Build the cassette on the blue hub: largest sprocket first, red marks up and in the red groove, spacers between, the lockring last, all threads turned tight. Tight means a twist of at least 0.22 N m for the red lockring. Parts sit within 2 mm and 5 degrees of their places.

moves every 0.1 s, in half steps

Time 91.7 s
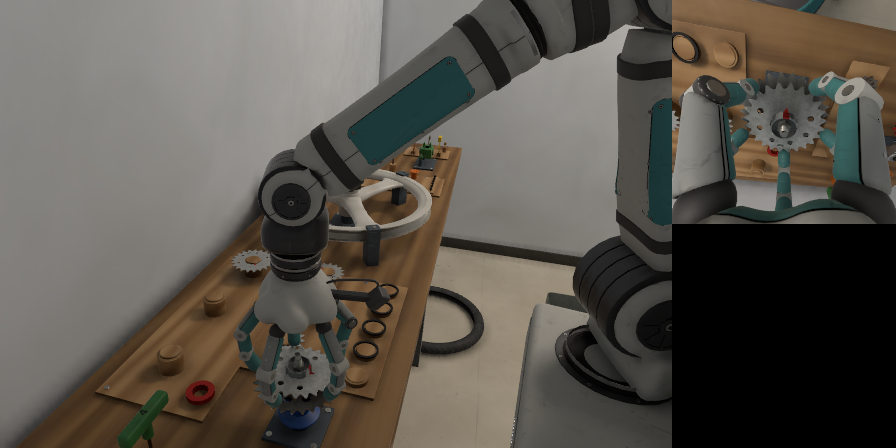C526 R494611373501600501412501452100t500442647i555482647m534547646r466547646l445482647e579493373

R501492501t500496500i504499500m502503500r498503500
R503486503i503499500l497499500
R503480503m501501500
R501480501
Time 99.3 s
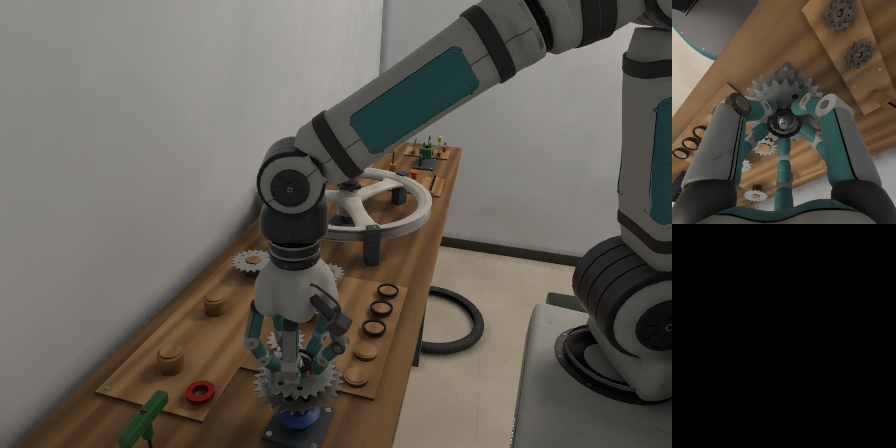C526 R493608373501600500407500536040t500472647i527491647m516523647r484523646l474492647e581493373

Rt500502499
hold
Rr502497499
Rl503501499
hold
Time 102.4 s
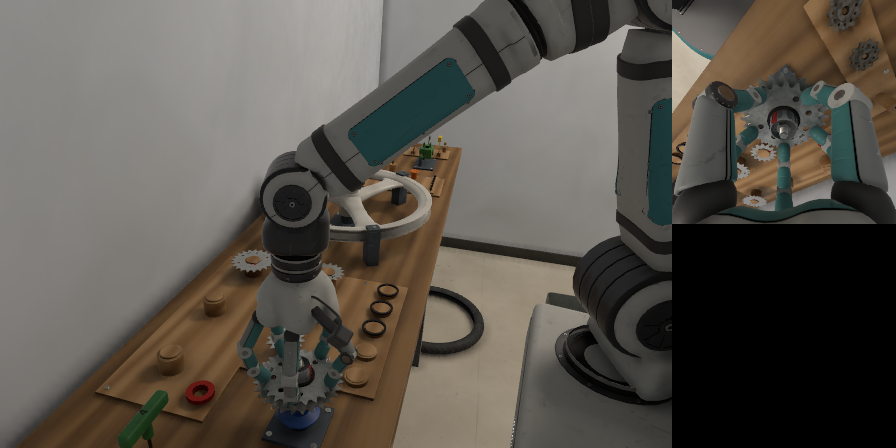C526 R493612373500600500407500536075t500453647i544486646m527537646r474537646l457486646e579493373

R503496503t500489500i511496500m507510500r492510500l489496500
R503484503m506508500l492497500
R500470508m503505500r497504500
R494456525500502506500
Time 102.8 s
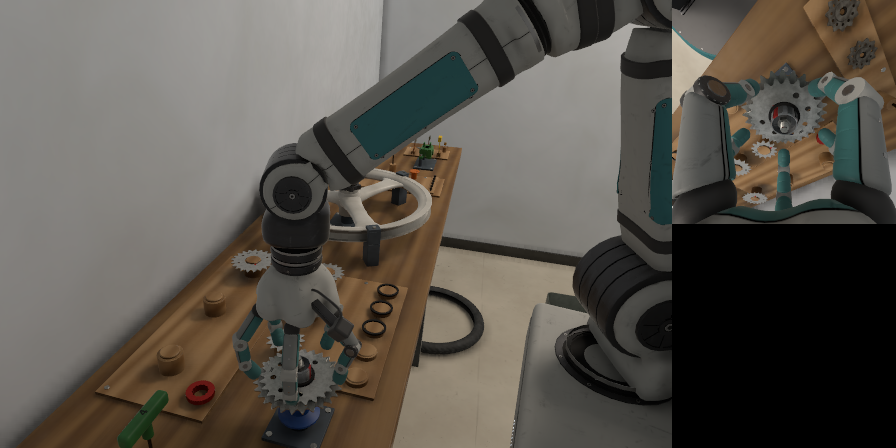C526 R493609373500600500407500536098t500443647i554482646m534546647r466546647l447483646e580493373

R487450548501504510500
R481456576501508518500
R473472597504514527500l499500500
R472486607508520534500
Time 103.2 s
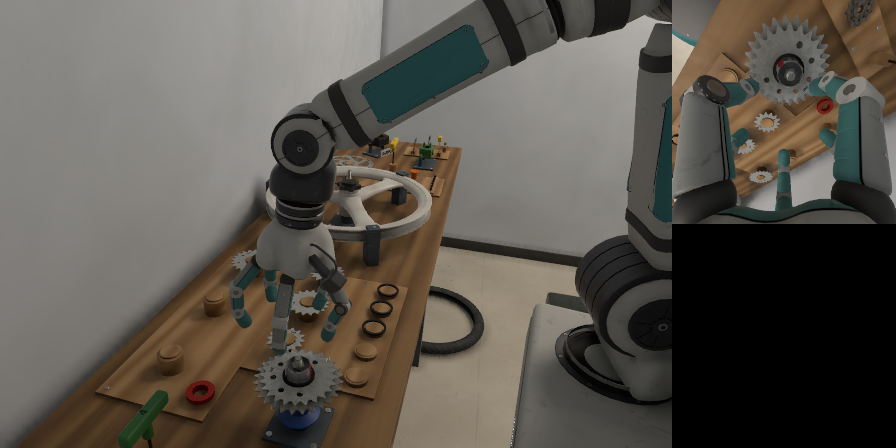C526 R489600388487599501410488542099t500443647i555482646m534547647r466546647l446482646e587492374

R470496608508524537500
R470500608509526536500
R469502610509528530500
R469504610507528521500
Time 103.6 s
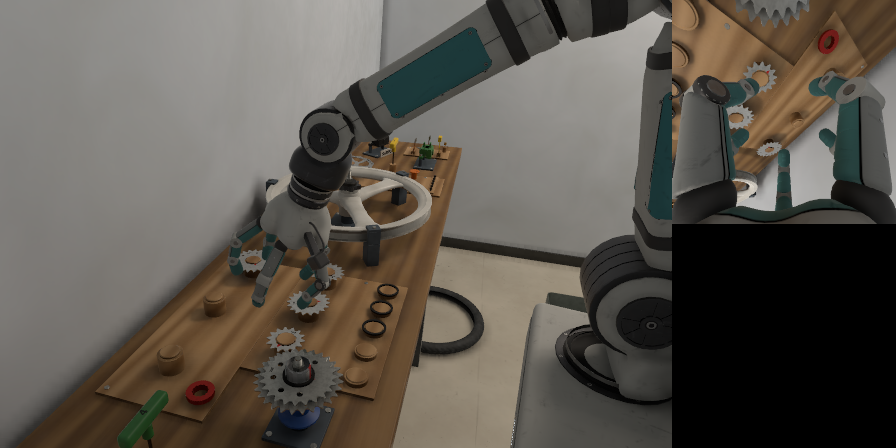C526 R481600411465593511425465556099t500443647i555482646m534547647r466546647l446483646e588492376

R466506609502528514500
R466510609498528507500
R466514609497528503500
R465518608493528493500
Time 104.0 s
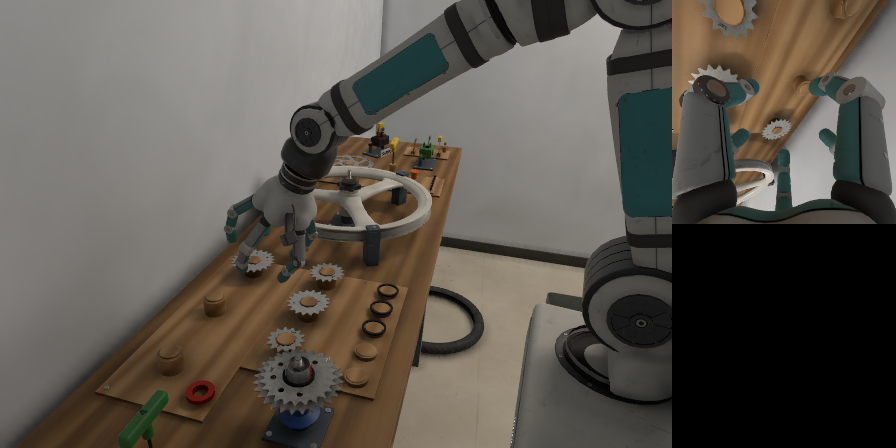C526 R474602434462591518440461570099t500443647i555482646m534547647r466546647l445483646e576494383

R465524608489528486500
R465534605484526480500
R466540601481526474500
R469544590478524471500
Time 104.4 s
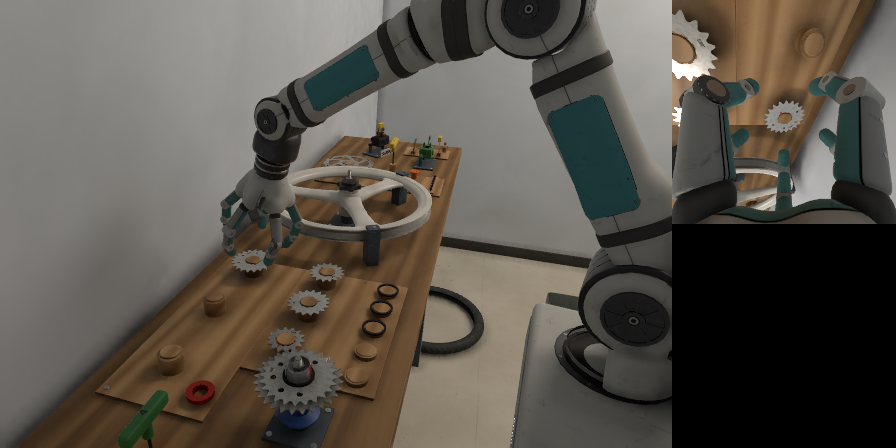C526 R466609456480597512451479584099t500443647i555482646m534547647r466546647l445483646e557505398

R474546577479520473500
R482544559484514477500
R488540542489510483500
R494532525495506491500
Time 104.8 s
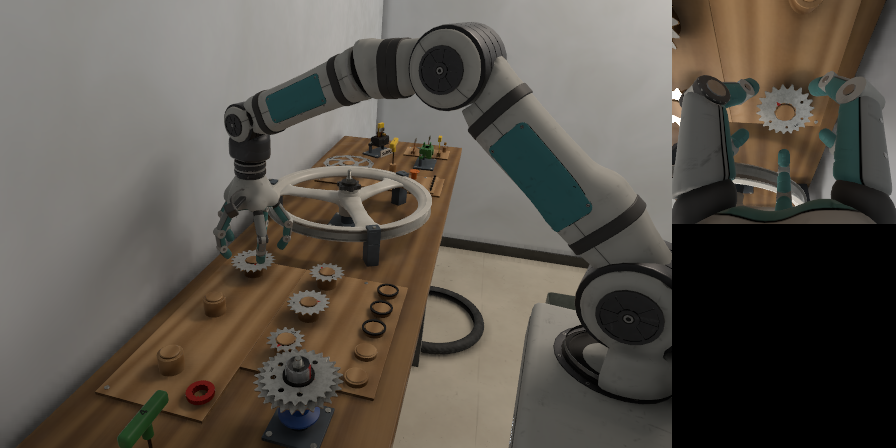C526 R462619469498600501459499591099t500443647i555482646m534547647r466546647l445483646e542522412

R497524511497502497500
R499512501
hold
R501500499
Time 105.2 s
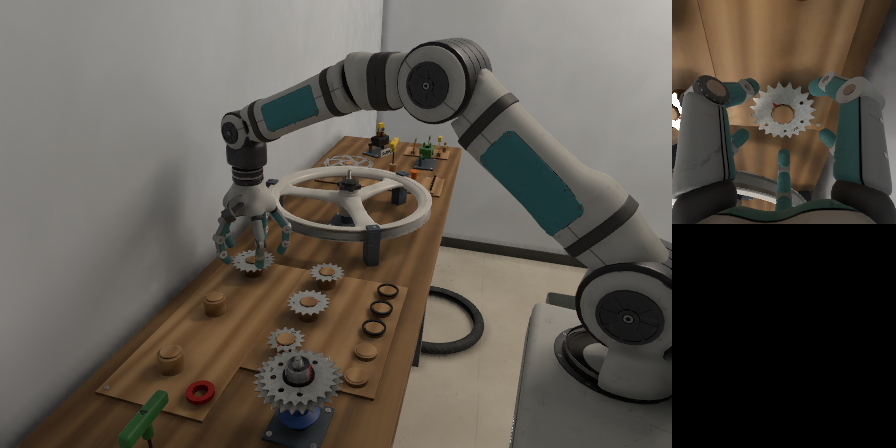C526 R462622471500600499460501591099t500443647i555482646m534547647r466546647l445483646e540526414

hold
hold
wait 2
R503510500
R503522500
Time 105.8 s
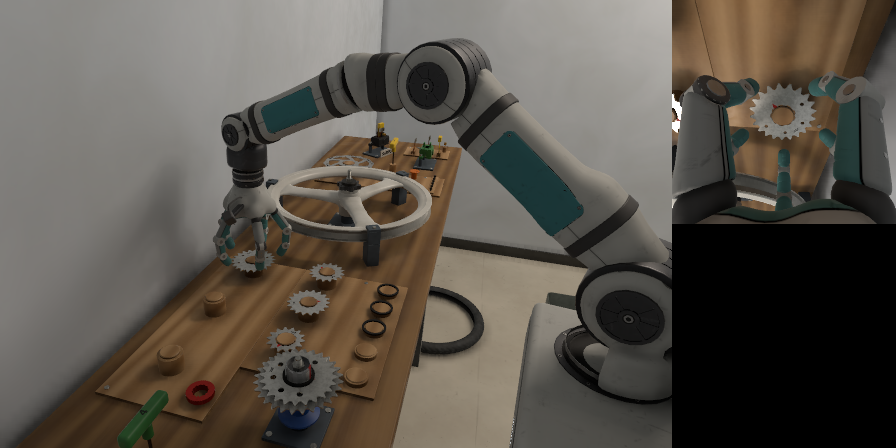C526 R462624471500600500459500591099t500443647i555482646m534547647r466546647l445483646e540526414

R503526500
R503518500
R503508500
hold
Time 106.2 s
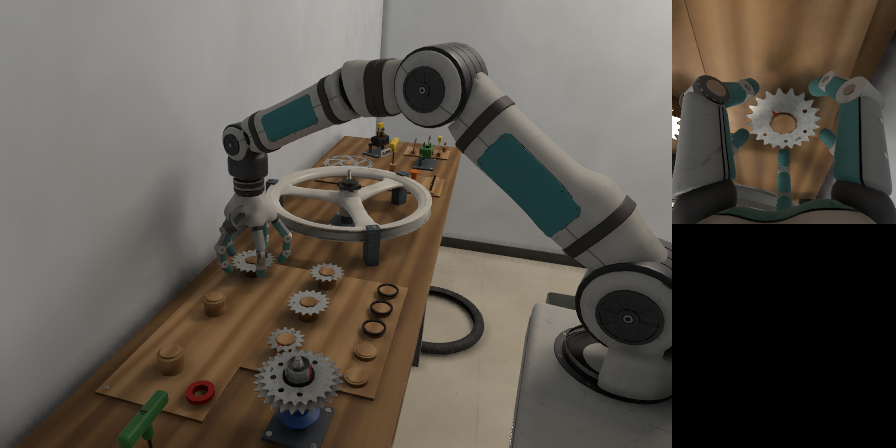C526 R462628471500600500459500591099t500443647i555482646m534547647r466546647l445483646e539527415

R501498499
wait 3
Rt500504500i497501500m498497500r502497500l503501500
Rt500505500i495502500m497496500r503496500l505501500
Rt500505500m497496500r503496500
Rt500505500i495502500m497496500r503496500l505501500
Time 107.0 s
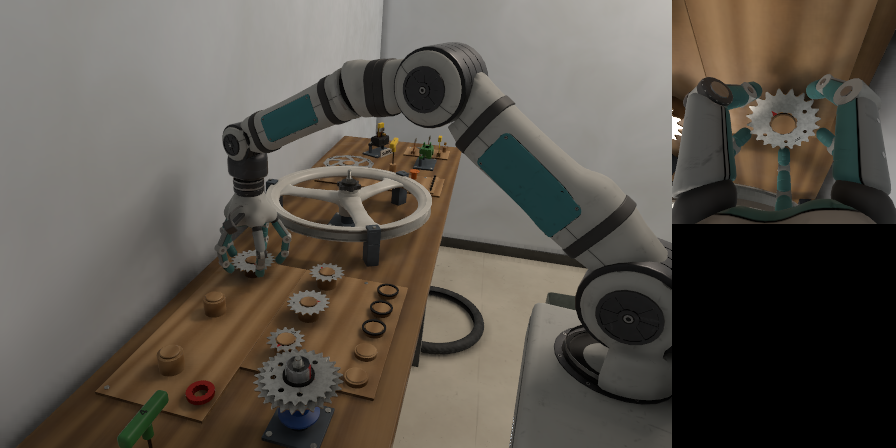C526 R462628470500600500459500591090t500448647i550484646m531543647r469543647l450483646e539527415

Rt500501500i498501500m499498500r501498500l502501500
Rt500503500i496501500m497496500r503496500l504502500
Rt500503499i496501499r503496499l504502499
Rm498496499
hold
Rt500503500i496501500
hold
R503496500m498498500l503500500
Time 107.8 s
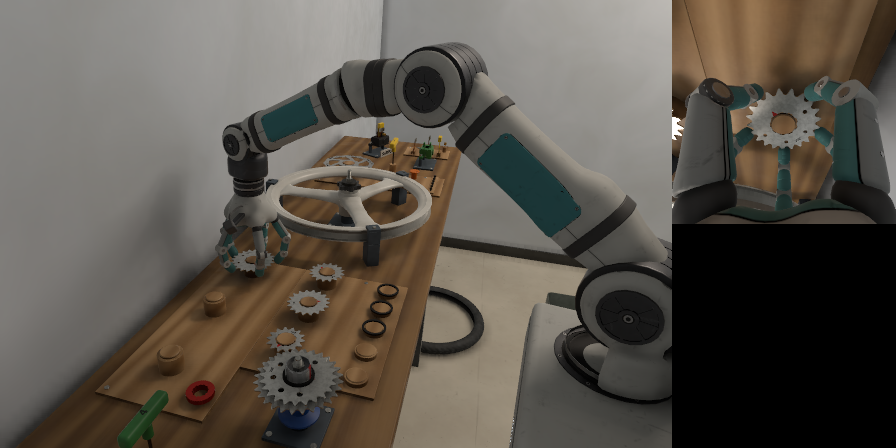C526 R462628470500600500459500591085t500449646i548484646m530541646r471541646l452485646e539527415

R501488499
R503478497
R506464486503500503500
R512448469504498504500
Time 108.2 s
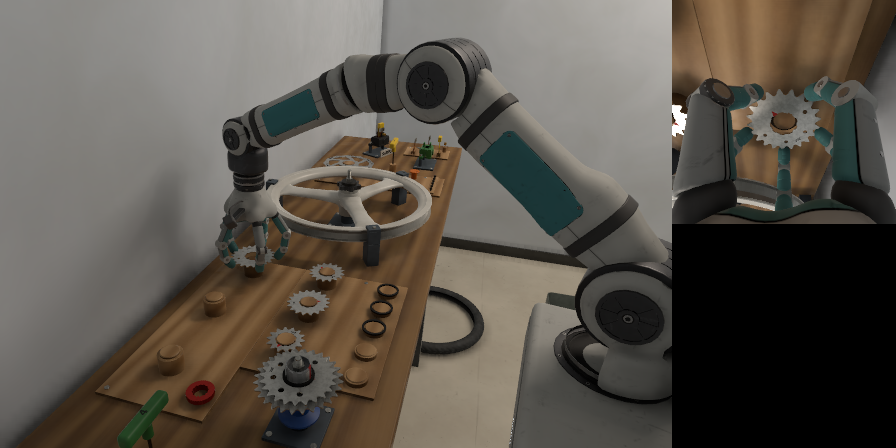C526 R462624470499600500459499591085t500450647i548484646m529541647r471541646l452484646e540525413

R518436450507494510500
R524436433512488519500
R530442419516484523500
R535450409519480526500
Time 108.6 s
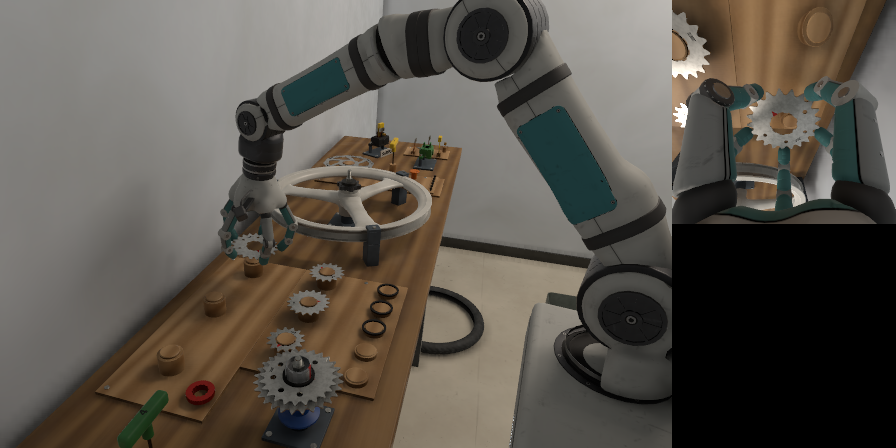C526 R466611456487599508453486587085t500449647i548484646m529541647r471541646l452484646e553508401

R536458405521474527500
R538468398519472526500
R539474393516470523500
R539480393512470516500
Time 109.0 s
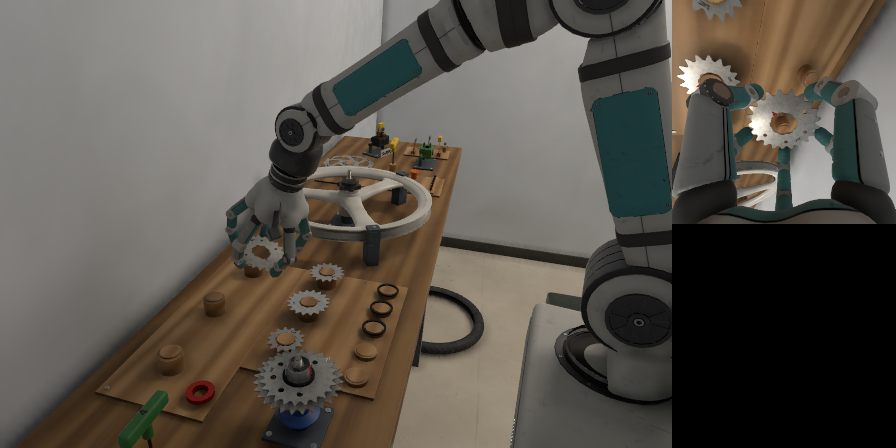C526 R473604435466592518442464573085t500449647i548484646m529541647r471541646l452484646e574495384

R538486395508470506500
R537492393504470499500i497502500m499497500r501497500l503502500
R537494393502468496500
R537496393499468487500
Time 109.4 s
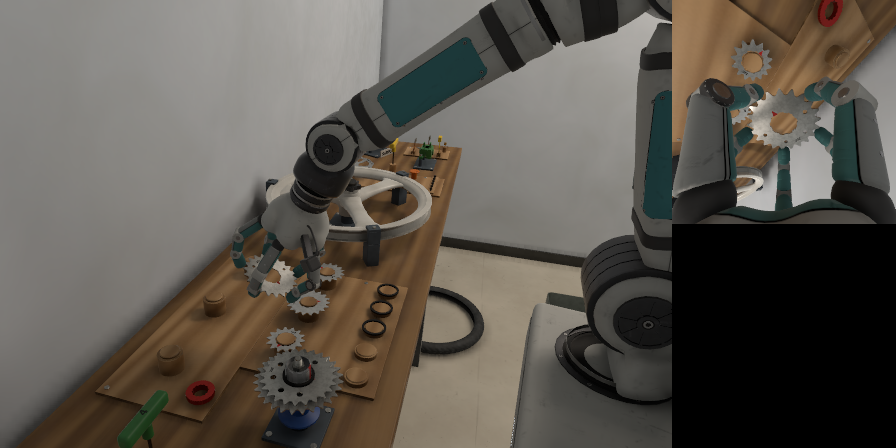C526 R481602412460591514428460557085t500450647i548485647m530541647r470541647l452485647e588492376

R535496395495470477500
R532498395492470469500
R531500396494470464500
R528504405494472462500
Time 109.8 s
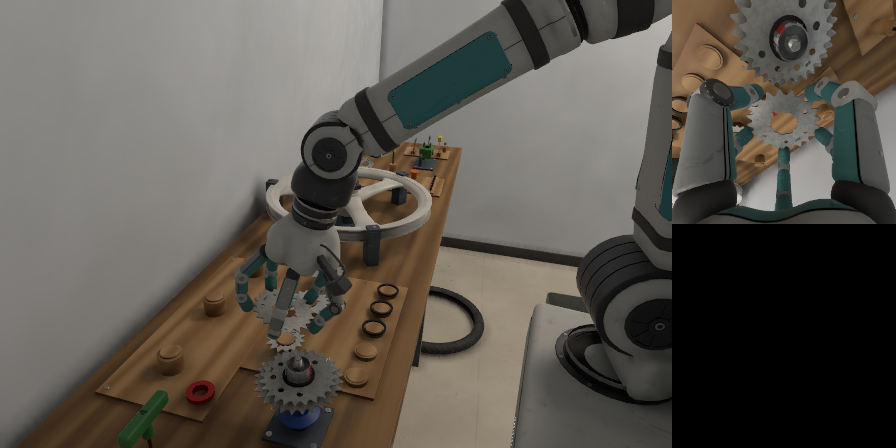C526 R488602389476597504411477539085t500450647i548485647m530541647r470541647l452485647e591492374

R525508419495478463500
R520514434495486469500
R515520452498490477500
R511522473
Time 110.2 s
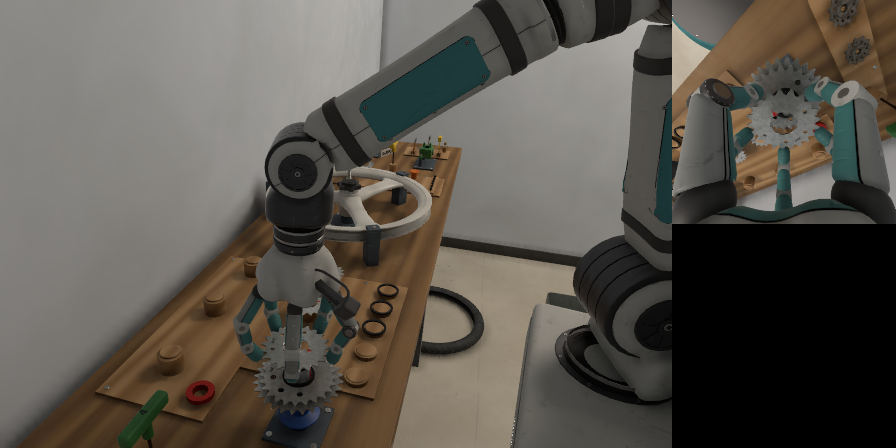C526 R493605374498600501404498528085t500450647i548485647m530541647r470541647l452485647e583493373

R506520489499498496500i496500499m498497499l504500499
R503512497
hold
hold
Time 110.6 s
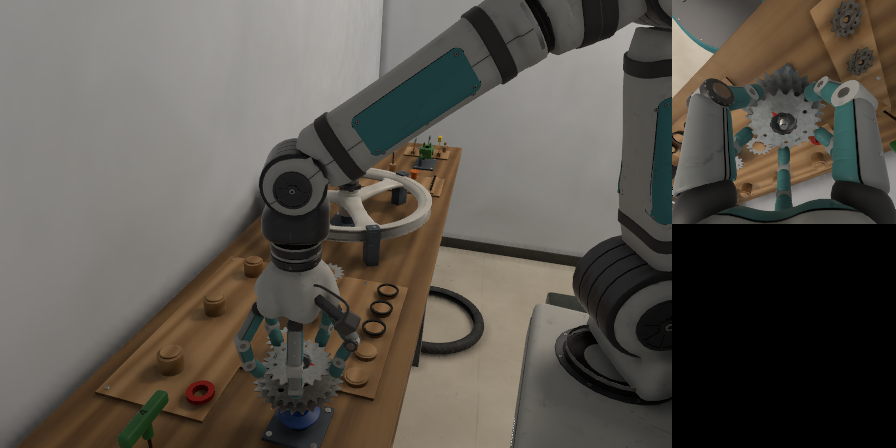C526 R493608373500600500404500527085t500450647i548484646m529541646r470541647l452484646e581493373

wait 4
R503500500
R503502500
R501504499
R501502499
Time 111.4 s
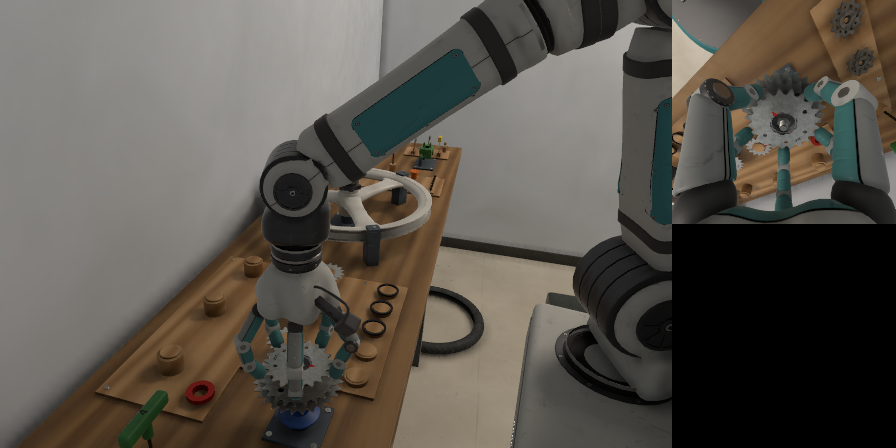C526 R493609372500600500404500527085t500450647i548484646m529541646r470541647l452484646e581493373

R504500502
R504498504500502500500
R500500503500500500500i497501500r502497500l503502500
R500500500
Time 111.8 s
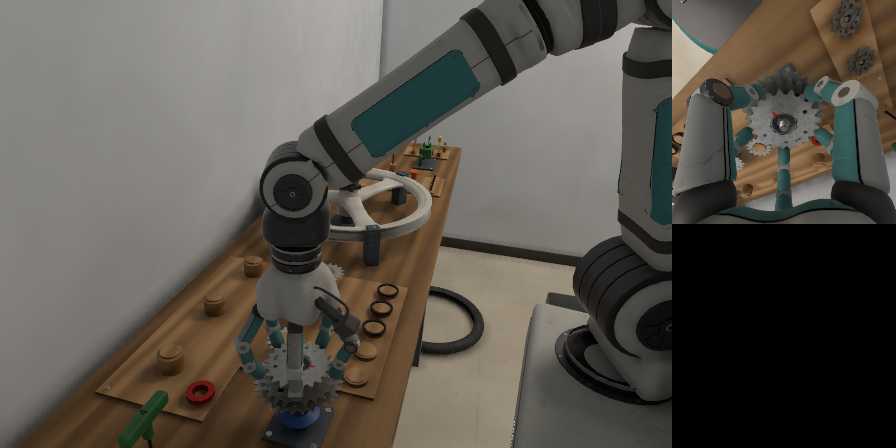C526 R493609373500600500404500528085t500450647i548484646m529541646r470541647l452484646e580493373

hold
R504498502500502500500
R503498503500500500500
hold
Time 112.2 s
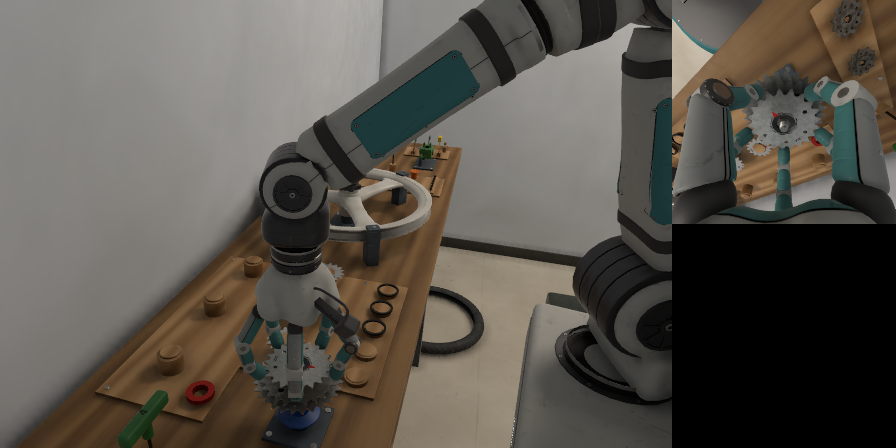C526 R493609373500600501404500528085t500450647i548485647m529541646r470541647l452485647e580493373

hold
R503500500
hold
hold
Ri497502499r502497499l504500500
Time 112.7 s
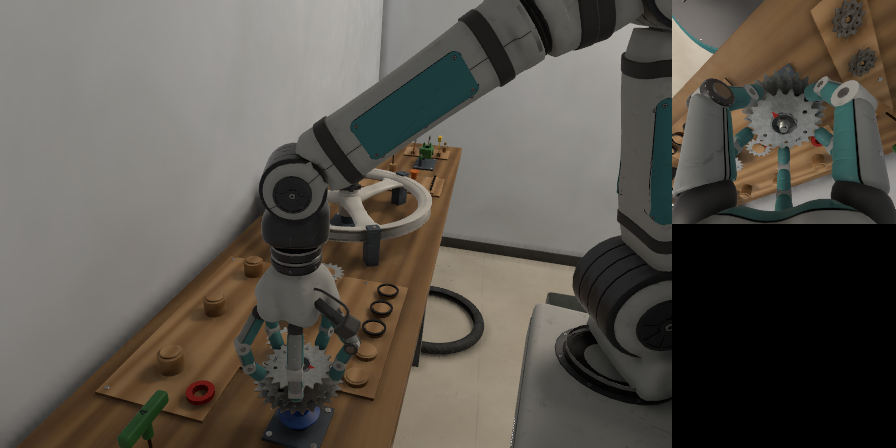C526 R493609373500600501404500527085t500450647i548485647m529541646r470541647l452485647e580493373

hold
Rt500502500i498501500m499498500l503500500
R501502501t500501500i499500500m500499500r501499500l501501500
R501504501t500499500i500499500m501500500r500500501l499501500
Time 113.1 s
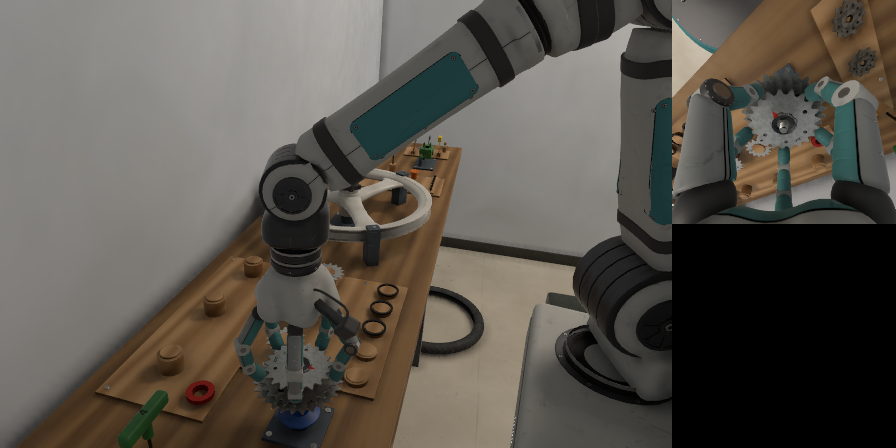C526 R493610373500600501404500527086t500449647i548485647m530541647r470541647l452484647e580493373

R503506500i500499500m500501500r499501500l499500500
R503506500t500499500i501499500m501501500r499501500l499500500
Rt500499500i502500500m501501500r499501500l499500500
Rt500497500i504499500m502503500r498503500l497499500
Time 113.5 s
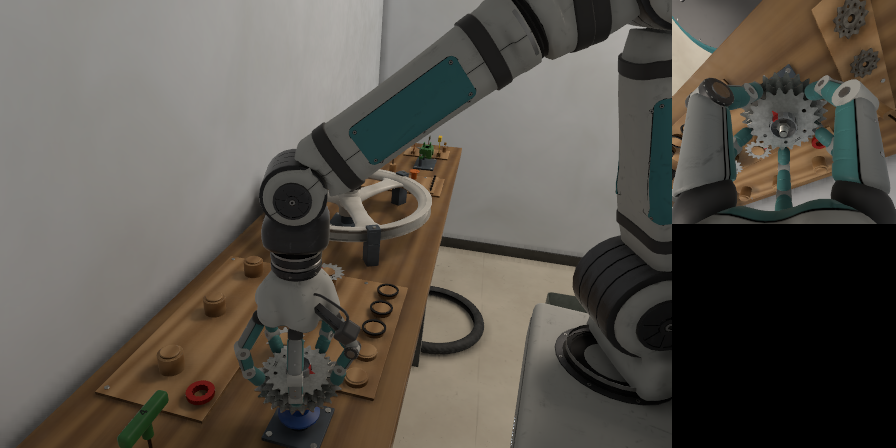C526 R493611372500600501404500527088t500448647i549484646m530542646r469542647l450484647e579493373

R501496501t500496500r498503500l496499500
R501492501l497499500
R501486501m501501500
R503480500
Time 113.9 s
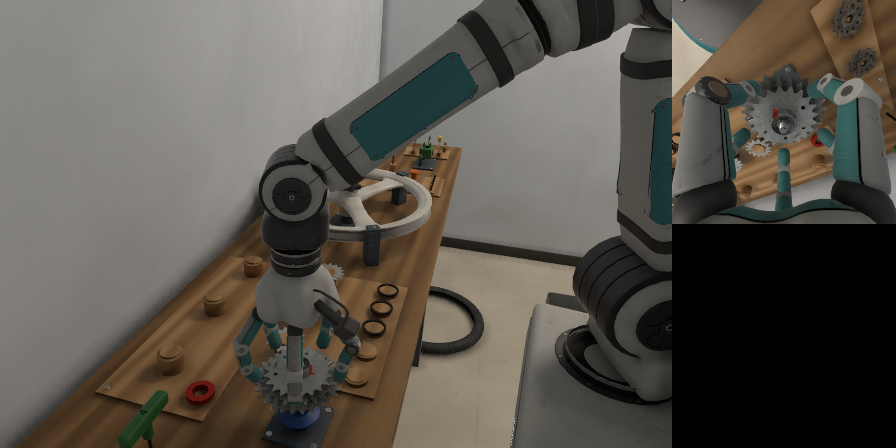C526 R493609372500600501404500527095t500445647i552483646m532544646r467545647l447484647e580493373

R503482500
R501486501
R503492503
Rl500499500
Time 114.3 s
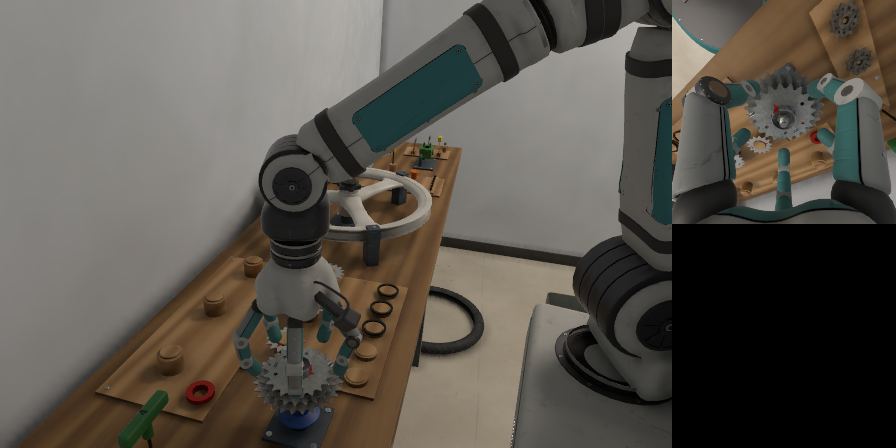C526 R493607373500600501404500527095t500444647i552483646m532545646r467545647l447484647e581493373

hold
hold
R504486504t500504500i497501500m498497500r502497500l503501500
R508472512500500503500t500507500i493502500m496494500r504494500l507502500
R519468532500500508500t500510500i490503500m494492500r506492500l510503500
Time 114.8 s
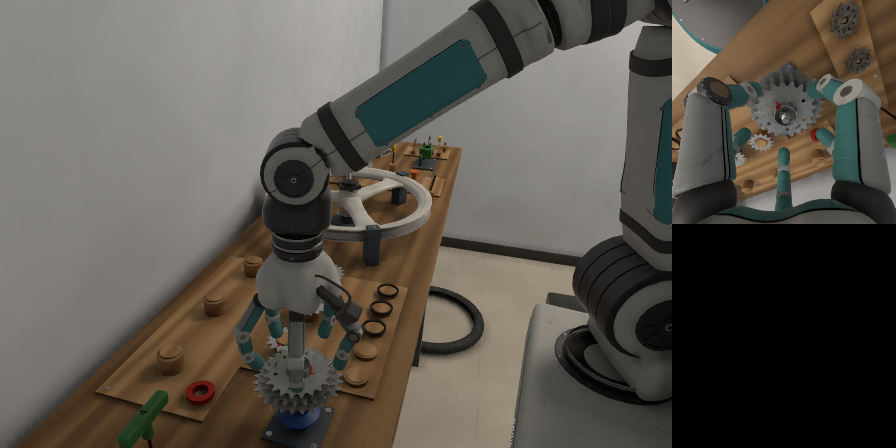C526 R494604374499600501404499527089t500448647i550484647m531542647r469543647l450484647e584493373

R533476552501500516500t500511500i489503500m493491500r507491500l511504500
R546488572504502524500t500511500i489504500m493490500r507490500l511504500
R554498586506504530500t500511500i489504500m493490500r507490500l511504500
R557508592509504527500t500504499i496501499m498497499r503496499l505502499
